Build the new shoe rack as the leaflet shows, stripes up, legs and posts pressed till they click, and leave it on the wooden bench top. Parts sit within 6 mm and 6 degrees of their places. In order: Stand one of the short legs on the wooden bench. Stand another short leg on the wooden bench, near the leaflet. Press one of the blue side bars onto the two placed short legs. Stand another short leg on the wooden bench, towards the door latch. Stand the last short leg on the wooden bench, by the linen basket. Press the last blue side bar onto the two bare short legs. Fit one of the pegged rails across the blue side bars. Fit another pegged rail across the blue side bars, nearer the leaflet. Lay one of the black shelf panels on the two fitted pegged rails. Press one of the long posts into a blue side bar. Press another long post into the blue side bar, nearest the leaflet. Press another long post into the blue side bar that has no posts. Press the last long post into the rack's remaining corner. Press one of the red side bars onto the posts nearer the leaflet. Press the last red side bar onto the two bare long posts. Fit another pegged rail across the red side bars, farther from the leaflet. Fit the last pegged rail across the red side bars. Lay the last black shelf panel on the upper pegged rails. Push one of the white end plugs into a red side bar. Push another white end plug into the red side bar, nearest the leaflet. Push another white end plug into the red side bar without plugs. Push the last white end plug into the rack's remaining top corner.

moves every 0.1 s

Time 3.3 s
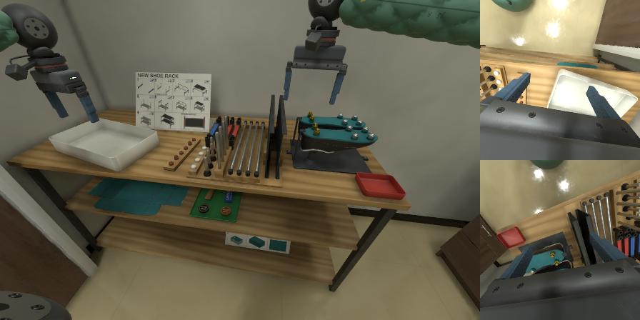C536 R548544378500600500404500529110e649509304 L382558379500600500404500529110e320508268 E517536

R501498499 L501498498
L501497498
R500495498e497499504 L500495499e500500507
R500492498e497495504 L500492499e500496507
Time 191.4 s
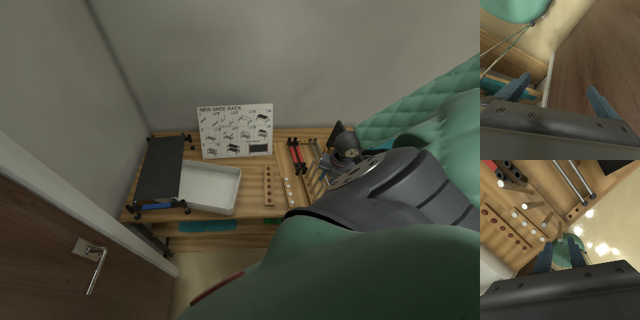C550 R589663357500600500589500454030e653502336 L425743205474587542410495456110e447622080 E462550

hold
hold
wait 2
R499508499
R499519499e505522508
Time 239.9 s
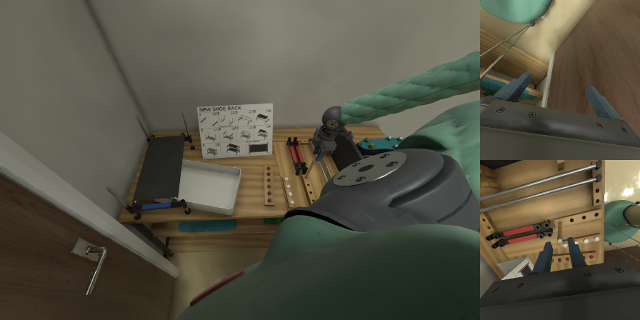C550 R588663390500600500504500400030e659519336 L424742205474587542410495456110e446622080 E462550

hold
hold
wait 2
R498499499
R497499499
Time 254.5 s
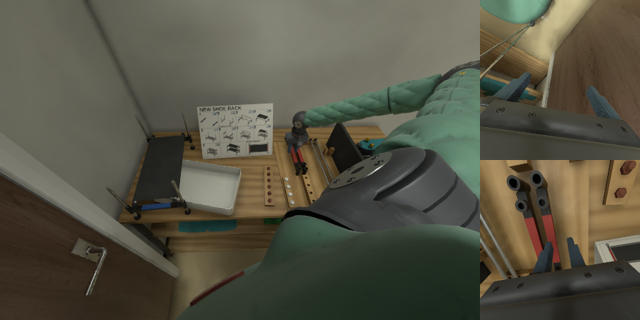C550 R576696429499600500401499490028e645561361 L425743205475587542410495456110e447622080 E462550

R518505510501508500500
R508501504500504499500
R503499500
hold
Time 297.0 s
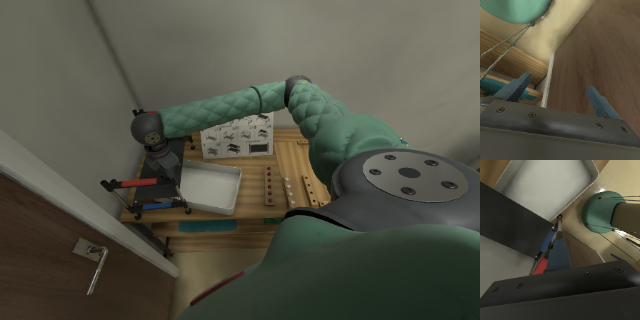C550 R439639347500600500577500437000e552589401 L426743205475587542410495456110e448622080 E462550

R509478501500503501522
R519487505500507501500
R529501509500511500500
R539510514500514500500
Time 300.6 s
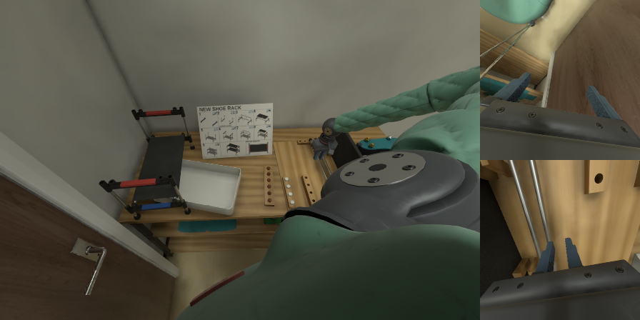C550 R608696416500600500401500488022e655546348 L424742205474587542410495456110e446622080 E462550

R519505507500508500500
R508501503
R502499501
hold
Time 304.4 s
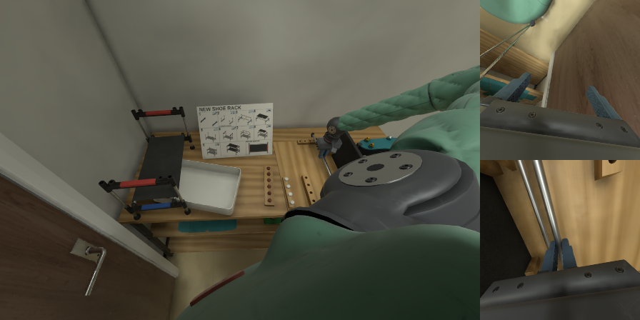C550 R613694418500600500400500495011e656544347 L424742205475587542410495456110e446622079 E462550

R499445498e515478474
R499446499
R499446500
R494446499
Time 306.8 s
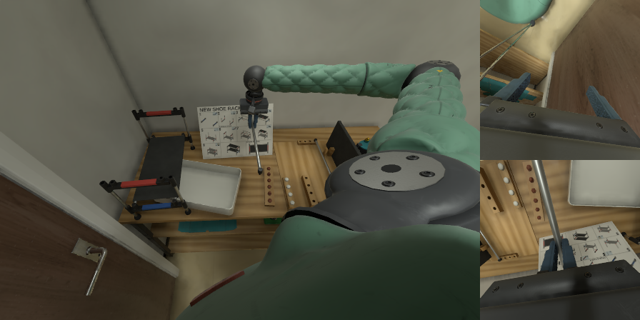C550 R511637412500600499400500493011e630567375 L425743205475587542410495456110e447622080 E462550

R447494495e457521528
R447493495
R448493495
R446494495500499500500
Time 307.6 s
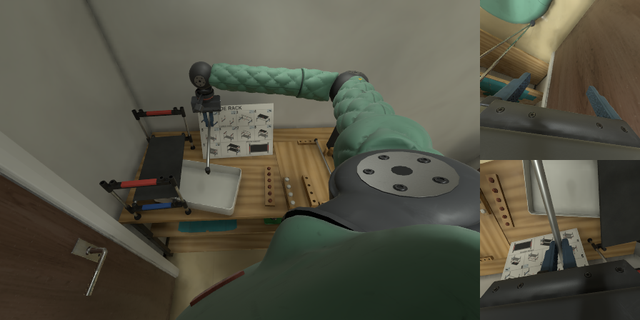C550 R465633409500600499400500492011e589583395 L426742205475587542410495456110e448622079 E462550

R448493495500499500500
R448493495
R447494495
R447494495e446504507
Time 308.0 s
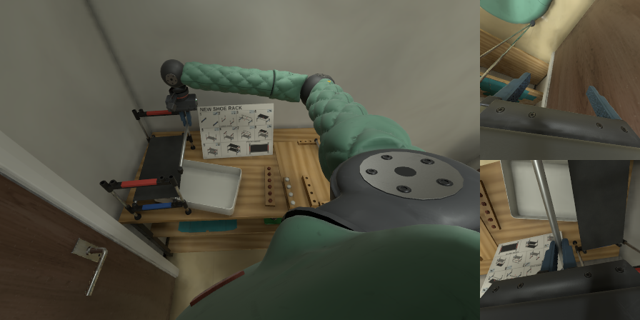C550 R442631408501600498400500491011e566587400 L426742205475587542410495456110e449622079 E462550

R447494495e445502505
R448493496500499501500e446501503
R447493496e444500501
R448494496
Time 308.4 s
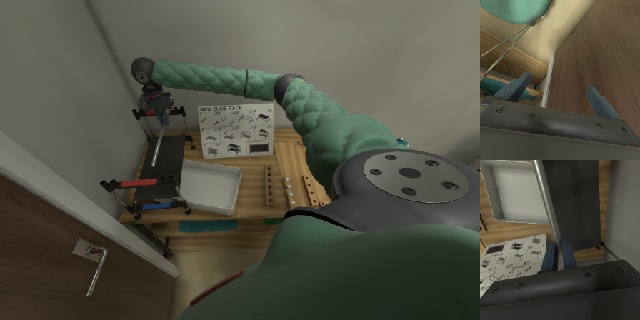C550 R419629406500600498401500490011e544587401 L426742205475587542410495456110e449622079 E462550

R447494495
R449497495
R449499496500499500500
R452503497
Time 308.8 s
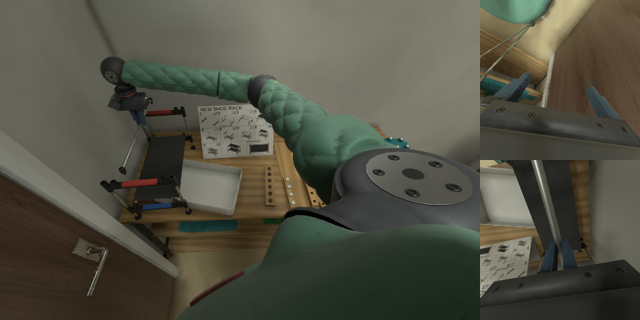C550 R395628405501600498401500489011e520587399 L426743205475587542410495456110e450622079 E462550

R458509497e455498489
R473513498e470502491
R488513499e484507493
R499508500e493506496
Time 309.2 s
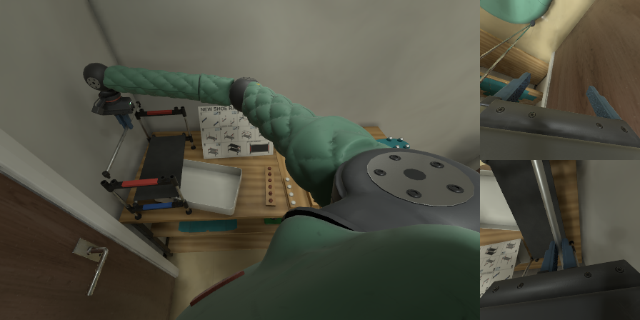C550 R382633404501600498401500489011e508588395 L427743205475587542410495456110e451622079 E462550

Re496502498
hold
hold
hold
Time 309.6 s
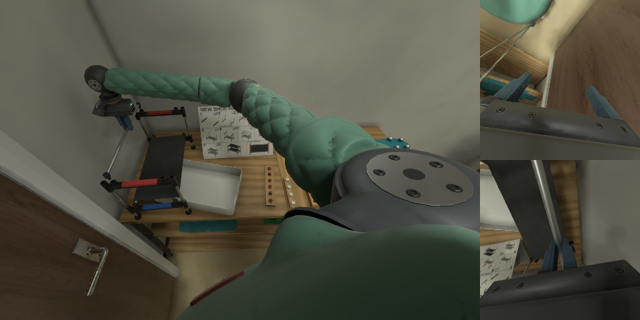C550 R382634404500600498401500489011e507589395 L426743205475587542410495456110e450622079 E462550

hold
R502499500
R504499501
hold
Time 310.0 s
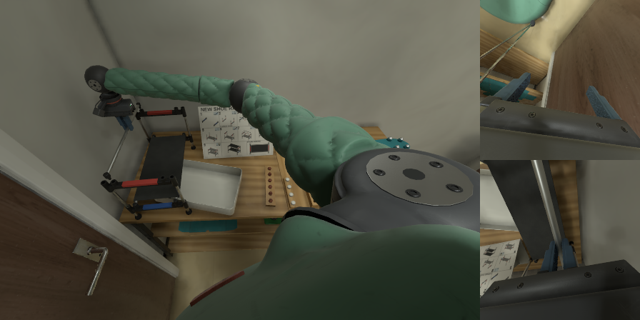C550 R382634404500600498401500489011e508589395 L427743205475587542410495456110e450622079 E462550

hold
hold
R501498499
hold
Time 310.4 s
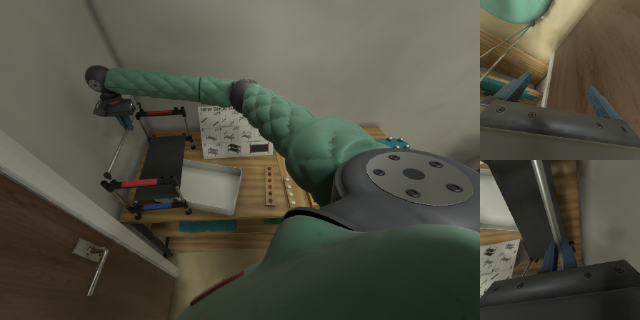C550 R382634404500600498401500489011e508589395 L427743205475587542410495456110e450622079 E462550

hold
hold
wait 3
R502500500
R501503500
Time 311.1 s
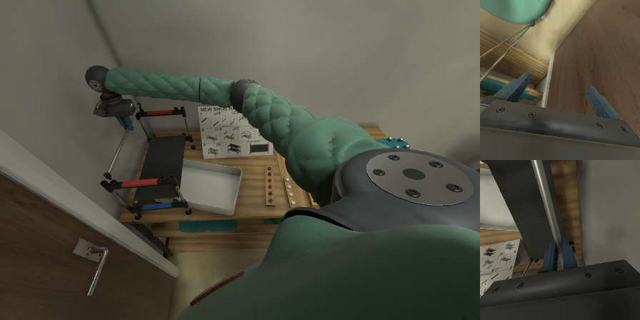C550 R382635404500600498401500489011e508589395 L427743205475587542410495456110e450622079 E462550

R501504500
R501504500
R502503500
R502501499
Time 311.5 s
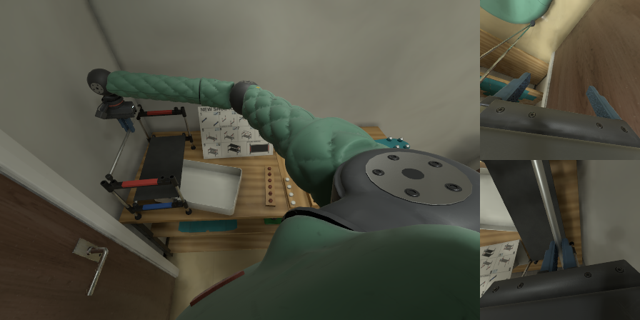C550 R382637404500600498401500489011e508590394 L427743205475587542410495456110e450622079 E462550

R502500499
R501502500
R501503500
R502504500
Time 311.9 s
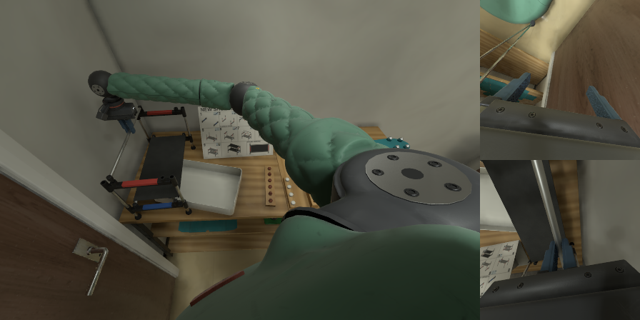C550 R382639404500600498401500489011e508591394 L427743205475587542410495456110e450622079 E462550

R502504500501500500500
R502504499
R501503499502500501500
hold
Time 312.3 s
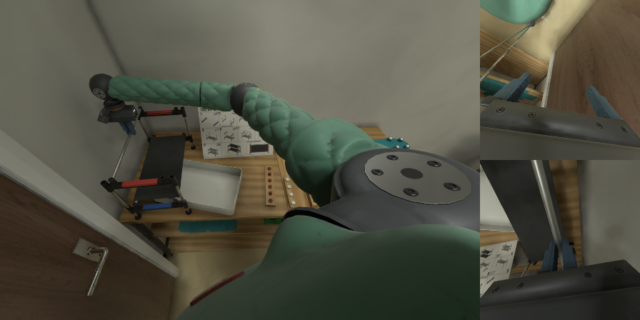C550 R382641404500600500401500489011e508592394 L427743205475587542410495456110e450622079 E462550

R502500500500500500500
hold
hold
R502500500500500500513
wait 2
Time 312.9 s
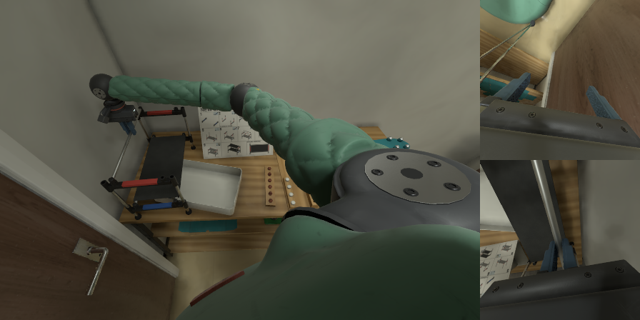C550 R382641404500600500401500489021e508592394 L426743205475587542410495456110e450622079 E462550

hold
hold
hold
hold
R502497500
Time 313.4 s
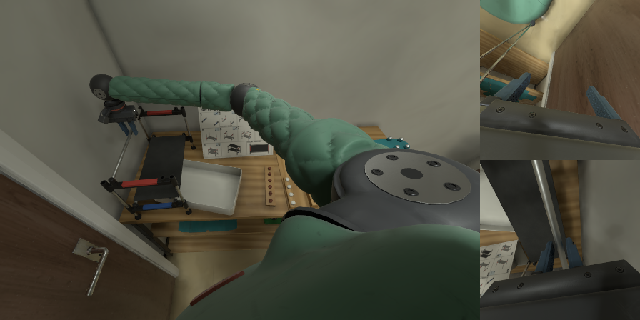C550 R382641404500600500401500489024e508592394 L427743205475587542410495456110e450622079 E462550

R502489500
R502479500e496490502
R504473500e498486504
R509475500
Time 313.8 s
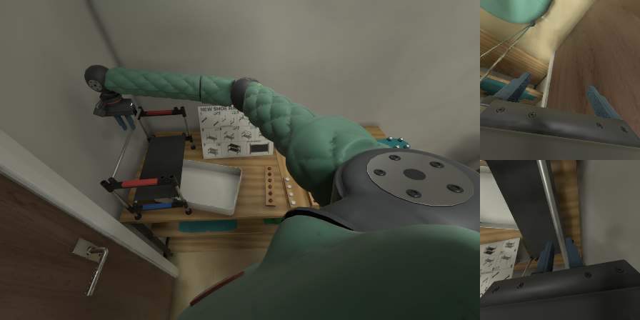C550 R383632404500600500401500489024e509588395 L427742205475587542410495456110e450622079 E462550

R519486500500500499500
R530498502
R541507503500500498500
R550512503500501498500
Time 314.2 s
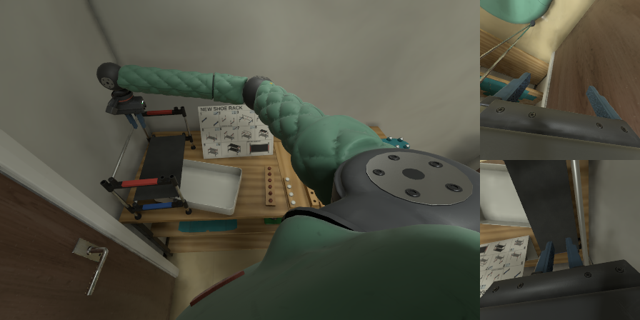C550 R397633405502600501401502489024e519588398 L427742205475587542410495456110e450622079 E462550

R554514503500501498500e545506506
R553514503500500497500e543504504
R554514502500500497500e544503503
R552513502500501498500
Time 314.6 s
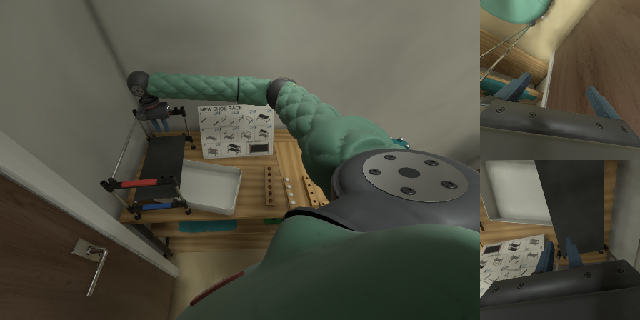C550 R420639406506600501401506490024e540590400 L426743205475587542410495456110e449622079 E462550

R553514503500501497500
R553514503499500497500
R552513503499500497500
R552514502
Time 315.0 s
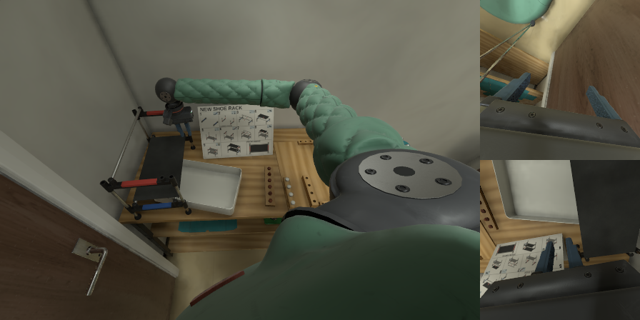C550 R443646408510600500401510491024e561591399 L426742205475587542410495456110e449622079 E462550

R552514502500501498500e545496494
R554514502501501497500e544493493
R553513502501500497500
R552513502500500497500
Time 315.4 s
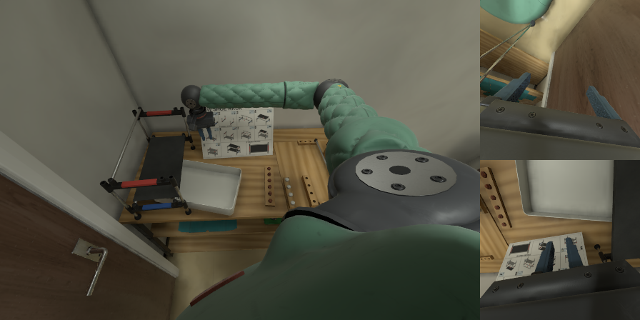C550 R466653409513599501401513491024e581589396 L426743205475587542410495456110e449622079 E462550

R553514502500501497500
R553514502500501497500
R551513502
R552513502500500498500
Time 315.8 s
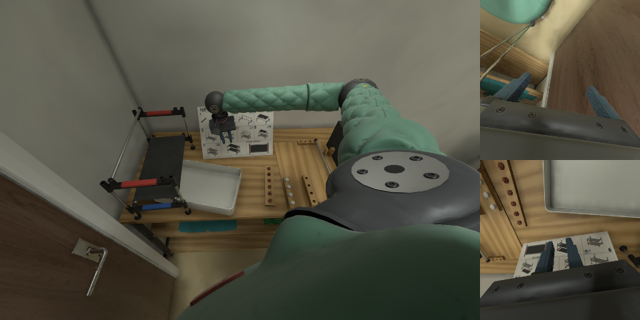C550 R489660411516599501402516492024e600586390 L426743205475587542410495456110e448622079 E462550

R552513502500500497500e536486486
R552513501500500497500e535485485
R551512502500501497500e533487484
R551513501500501497500e532487483
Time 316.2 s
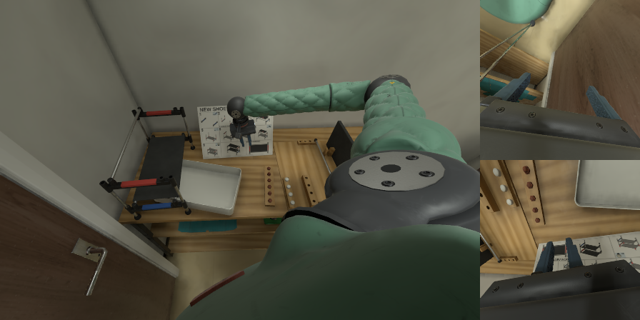C550 R512666412521598501402521493024e616580383 L425743205475587542410495456110e448622079 E462550

R551513501500500498500e531486482
R552513502501500498500e530483482
R552513502501501497500
R551512502500501497500
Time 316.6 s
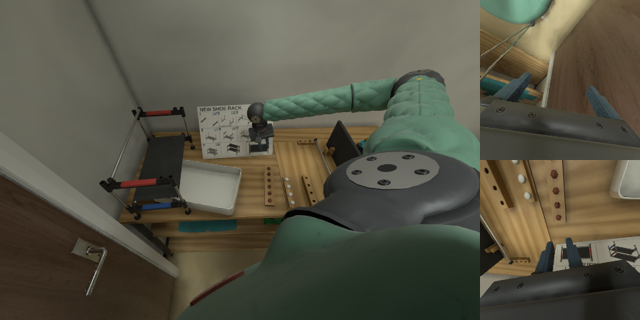C550 R535673414524597502403524494024e629572375 L425742205475587542410495456110e447622080 E462550

R552513502500500497500
R553514501500500498500
R552513502500500498500
R551512502501501497500
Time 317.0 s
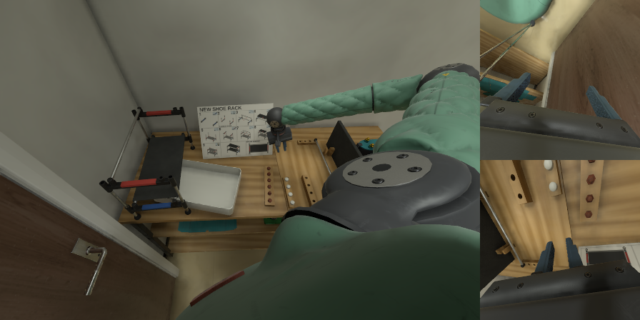C550 R558679415527596501404527494024e639565367 L425742205475587542410495456110e447622080 E462550

R552513502501501497500
R552513502500500498500
R553513502500500498500
R552513502501500497500
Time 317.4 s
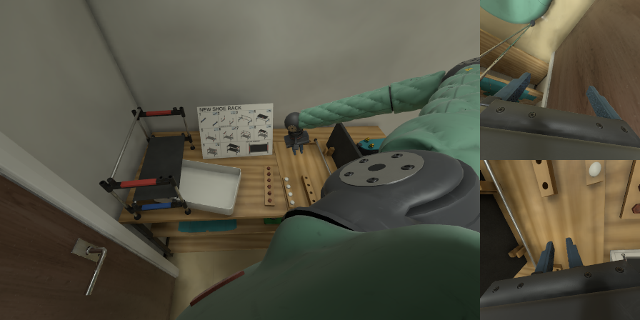C550 R581686416531595501405531495024e646558360 L425742205475587542410495456110e447622080 E462550

R551513502501501497500
R551513501500501498500
R553513502500500498500
R552512502500500497500
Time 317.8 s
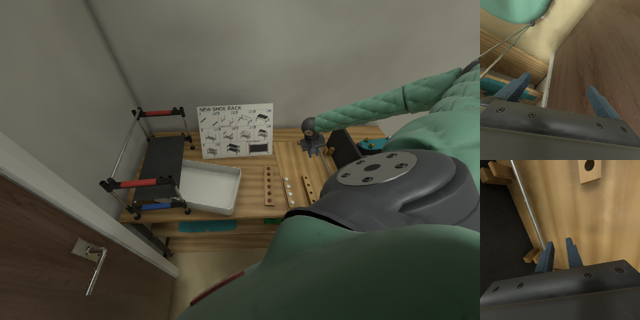C550 R604693418534594501406534495024e650553356 L424742205475587542410495456110e446622080 E462550

R549511502501500497500
R545511501501500498500
R535508501
R523504500500501499500
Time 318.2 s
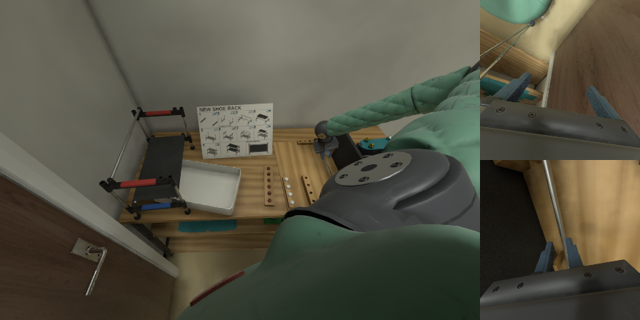C550 R621698419536593502407536496024e651550354 L424742205475587542410495456110e446622080 E462550

R510501499
R502499499500500499500
hold
hold
hold
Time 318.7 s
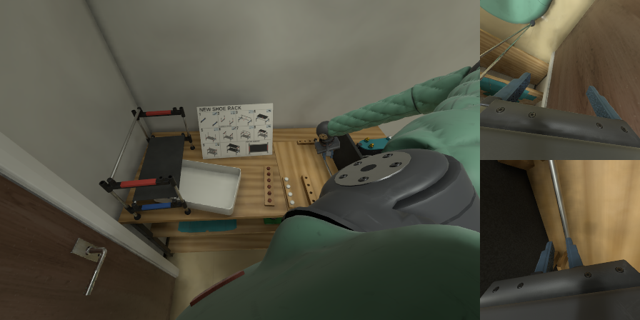C550 R623698419537593501407537496024e651550354 L424742205475587542410495456110e446622080 E462550

hold
R499498498
R498498498
hold
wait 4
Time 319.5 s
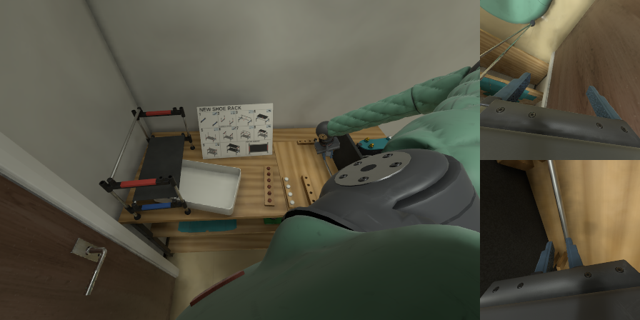C550 R622698419537593501407537496024e651550354 L424742205475587542410495456110e446622080 E462550

hold
R500505499
R500511499
R500515499
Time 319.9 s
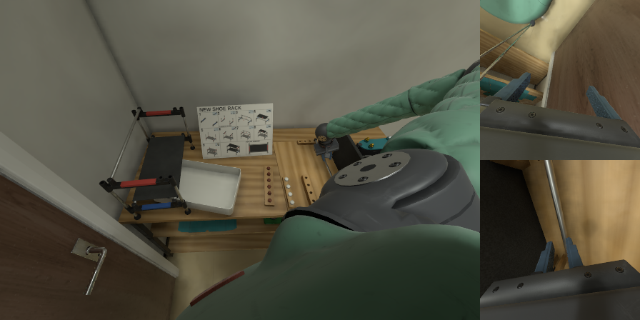C550 R623702419537593501407537496024e651552355 L424742205475587542410495456110e446622080 E462550

R500516500
R499514499
R499510499
R499504499
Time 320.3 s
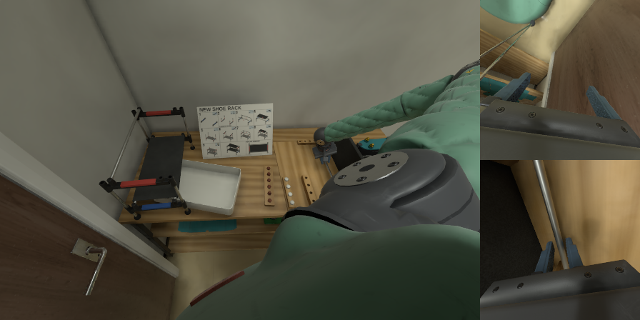C550 R622708419537593501407537496024e649557357 L424742205475587542410495456110e446622080 E462550

R499500499
hold
hold
R500498499500500500476
hold
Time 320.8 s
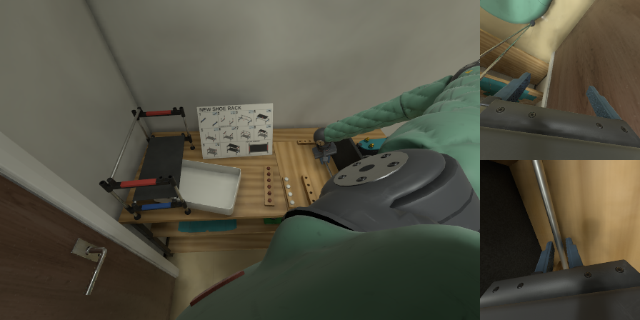C550 R623708419537593501407537496013e649557357 L424742205475587542410495456110e446622080 E462550

hold
R499498499
hold
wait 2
R500488499
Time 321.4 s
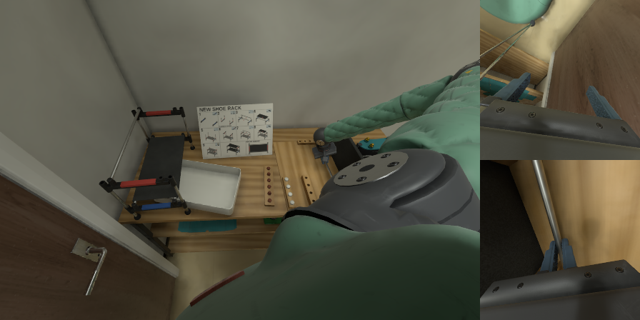C550 R622708419537593501407537496010e649557357 L424742205475587542410495456110e446622080 E462550

R500476499
R500462499
R500452498e514475482
R500446499
